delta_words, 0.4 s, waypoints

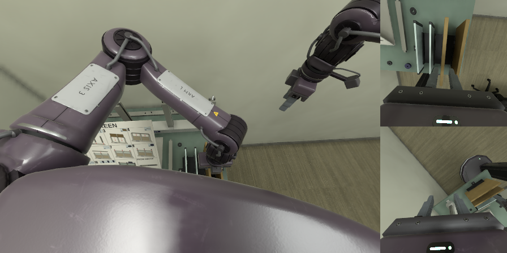R 338 416 325, -1 100 0, -51 0 -86, 50. L 80 594 137, -1 100 0, 100 1 5, 26. Base. Camera 771, -1 88 48, 100 1 0

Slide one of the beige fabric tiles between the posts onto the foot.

R left 6 up 1 away 1 tipaway 0 L left 5 away 1 tipaway 0 B500501502
